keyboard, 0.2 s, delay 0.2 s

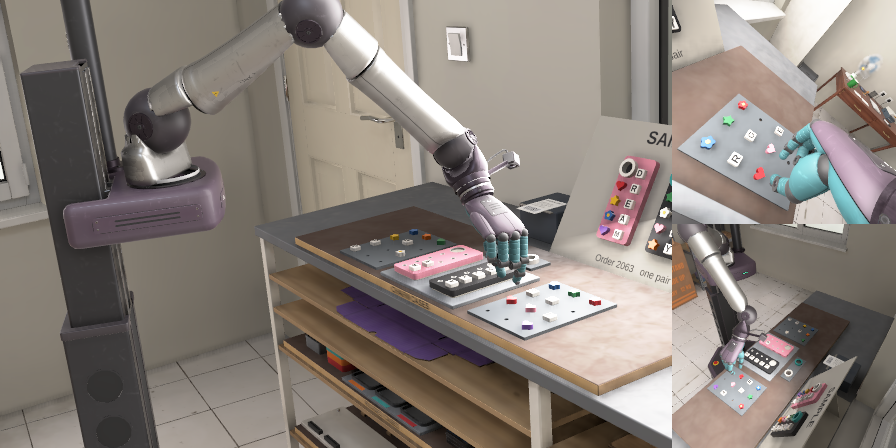R 239 556 1458, 0 100 0, 48 0 -88, 13, tips 15 27 125, 15 66 126, 7 43 74, -10 40 66, -21 39 60. Base. Camera 639, -3 29 96, 99 10 0

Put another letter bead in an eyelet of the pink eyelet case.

> d13 f17 s21
